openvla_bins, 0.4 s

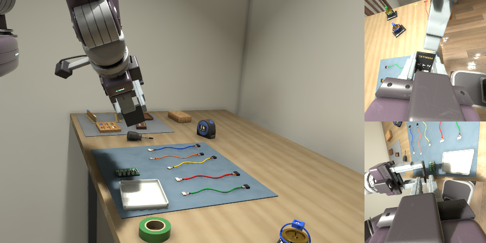R -119 -41 744, 7 50 86, 32 81 -50, 20. L -116 -29 790, 33 80 -50, -94 31 -11, 44. Camera 387, 7 -96 -25

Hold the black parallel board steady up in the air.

130 131 136 128 128 128 53 128 128 128 128 128 128 92
